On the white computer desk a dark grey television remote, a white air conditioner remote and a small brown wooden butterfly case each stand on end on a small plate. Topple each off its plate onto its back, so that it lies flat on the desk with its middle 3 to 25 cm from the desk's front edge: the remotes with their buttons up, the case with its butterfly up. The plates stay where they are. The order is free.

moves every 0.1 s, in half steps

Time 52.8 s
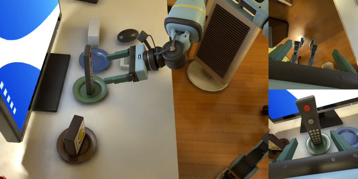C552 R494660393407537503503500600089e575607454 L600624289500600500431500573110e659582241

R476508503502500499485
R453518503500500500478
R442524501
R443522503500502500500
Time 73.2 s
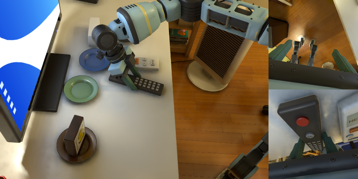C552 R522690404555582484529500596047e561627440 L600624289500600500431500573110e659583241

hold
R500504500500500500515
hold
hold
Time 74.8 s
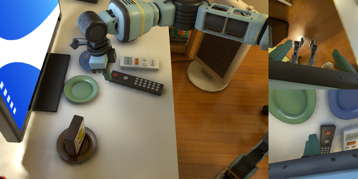C552 R496679399522597495510503599000e555629430 L600624289500600500431500573110e659583241

R434500481503486534500
R435500483503484534500
R436502480503484534500
R443514483502486531500
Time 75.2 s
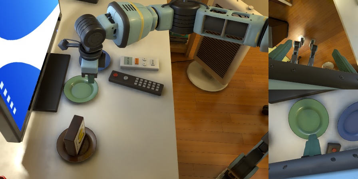C552 R480679394495600499497501600000e553631427 L600624289500600500431500573110e659583241

R457532487502490522500
R475546492502494514500
R495546497
R513534501
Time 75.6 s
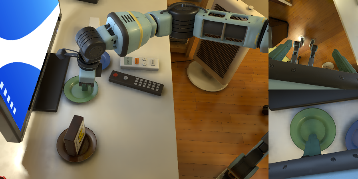C552 R476687393487599499493500600000e553634425 L600624289500600500431500573110e659583241

R528514503
R538502504
R540500503
R536500502
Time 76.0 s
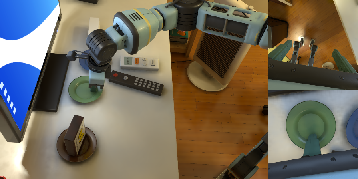C552 R484689393486599500493499600000e557631433 L600624289500600500431500573110e659583241

R528500503
R515490500
R502472499
R495452491499502502500
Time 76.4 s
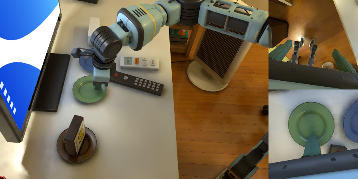C552 R486685393486599500493499600000e559628436 L600624289500600500431500573110e659583241

R496436478501502510500
R498446478501502510500
R499474488
hold
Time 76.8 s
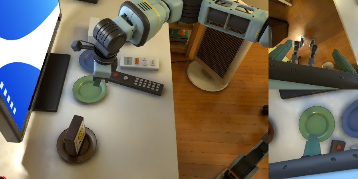C552 R486676390481598500494499600000e558626436 L600624289500600500431500573110e659583241

R498502501
R498500501501500502500
R500500500
hold
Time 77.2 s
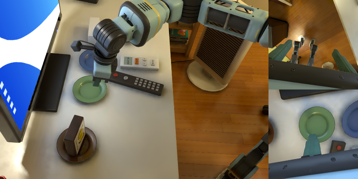C552 R486676390480598500495499600000e558626436 L600624289500600500431500573110e659583241

R504498491499502504540
R508494475501504512540
R513490457501506520540
R515486442501508527540
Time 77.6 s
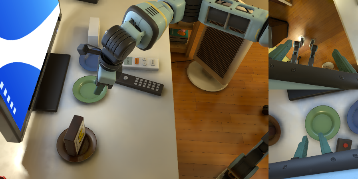C552 R488675383469595502499497600036e559626437 L600624289500600500431500573110e659583241

R517484435502510531540
R517482433502510531540
R513484436502508531540e487520475
R509488435503508532538
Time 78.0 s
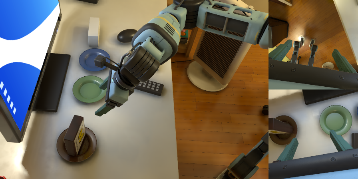C552 R491671370450586507506496600087e557629433 L600624289500600500431500573110e659583241

R505488434503510532500
R500492434502510531500
R493492436501508533500
R489494437503508532500
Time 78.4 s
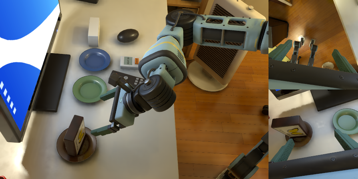C552 R490669354429569513515497599110e553639422 L600624289500600500431500573110e659583241

R487496437503510532500
R486498435503510532500
R488498441502508529500e491524436
R490498455503506524500e494516448
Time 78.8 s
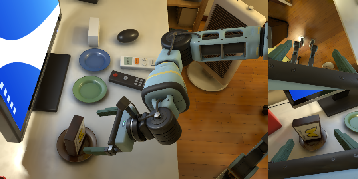C552 R487669341416551520523499597110e551647406 L600624289500600500431500573110e659583241

R492496471500504516500
hold
R499500498
hold
hold
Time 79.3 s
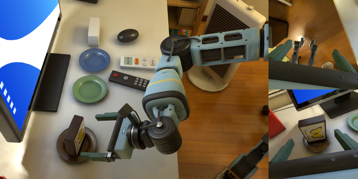C552 R487668339414547521524500597110e550648402 L600624289500600500431500573110e659583241

hold
hold
R501502502
hold
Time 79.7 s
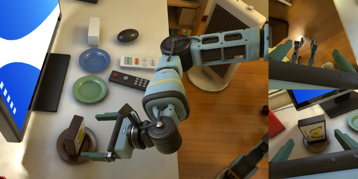C552 R487669339414547521524500597110e550648402 L600624289500600500431500573110e659583241

hold
hold
R479510508500500500496
R458520514500498500490
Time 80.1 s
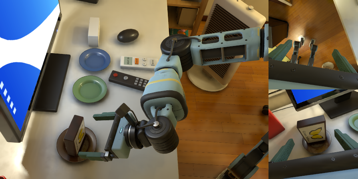C552 R485669339414547521524500597110e550649402 L600624289500600500431500573110e659583241

R450526516
R452526513
R463520508
R475514507
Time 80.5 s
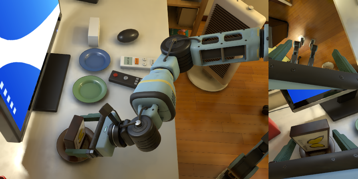C552 R475675342414547520523500597100e551649402 L600624289500600500431500573110e659583241

R487508504
R496502501
hold
R500500500500500500460
R500500500500500500460
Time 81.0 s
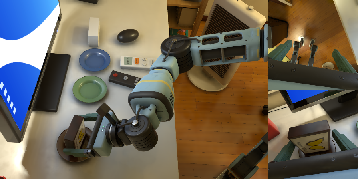C552 R473676343414547520523500597091e551649402 L600624289500600500431500573110e659583241

R500500500500500500460
R500500500500500500460
R500500500500500500490
R500500500500500500490
R500500500500500500490
hold
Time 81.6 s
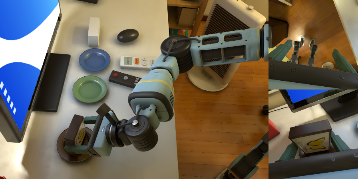C552 R473676343414547520523500597079e551649402 L600624289500600500431500573110e659583241

hold
hold
hold
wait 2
R499498498
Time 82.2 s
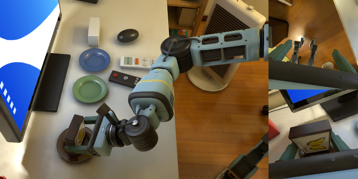C552 R473676343414547520523500597079e551649402 L600624289500600500431500573110e659583241

hold
hold
hold
R502480499500500494500
R504464499499500488500
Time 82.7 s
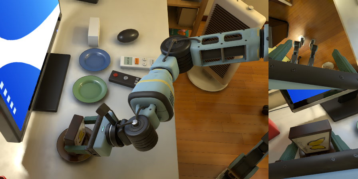C552 R473674343415549520523500597079e550649402 L600624289500600500431500573110e659583241

R513464501498498478500
R523474500497496468500e490474503
R531488498496496464500e490474503
R537504498496498464500e494484502
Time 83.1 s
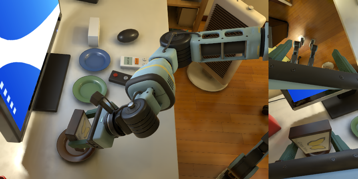C552 R478668342427567517520497598079e548643403 L600624289500600500431500573110e659583241

R539512499494498464500e498496501
R539514499494496464500
R539516499496496464500
R541516499496496464500
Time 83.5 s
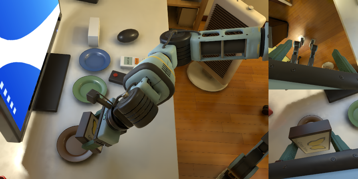C552 R487672342448585512517496599079e548643403 L600624289500600500431500573110e659583241

R541514499496496464500
R541512499496498464500
R541512499496498464500
R541514499496496464500
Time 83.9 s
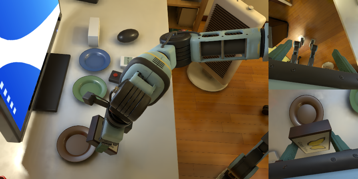C552 R495674342470595508513496599079e548643401 L600624289500600500431500573110e659583241

R541512499496496464500e499496496
R543512498496496464500e496484501
R544510500496498464500e495480504
R544510500496498464500e493476504
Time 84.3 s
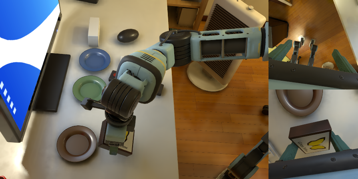C552 R506677341501600504509496600079e547641401 L600624289500600500431500573110e659583241

R542508501494496464500e492478502
R542508501494496464500e494482500
R541510499496496464500e495482497
R539512499496496464500e498494492
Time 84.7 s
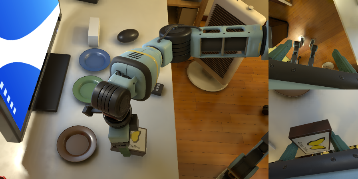C552 R515680341528596501504498600079e546636401 L600624289500600500431500573110e659583241

R537520500495498468500e499510490
R532530502497498474500
R519534501498498484500
R506532498
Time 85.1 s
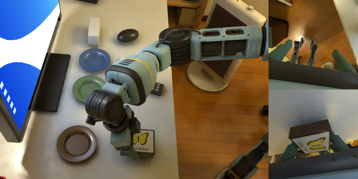C552 R521684341545589499503500600079e547639400 L600624289500600500431500573110e659583241

R500526500
R500518500
R500510500
hold
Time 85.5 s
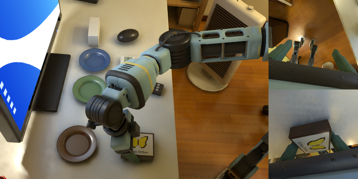C552 R522690341546589499502500600079e547641399 L600624289500600500431500573110e659583241

hold
hold
R500502500
R500506500500500500515
R500506500
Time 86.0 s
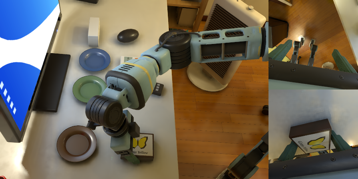C552 R522690341546589498502501600092e547641399 L600624289500600500431500573110e659583241

R501504502502500499500
hold
R499500502500500500516
R494484502
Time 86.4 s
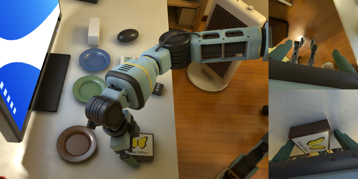C552 R521690341546589499502500600110e547641399 L600624289500600500431500573110e659583241

R491462498
R494436500e488460503
R502418499e486442510
R521408500e491442521
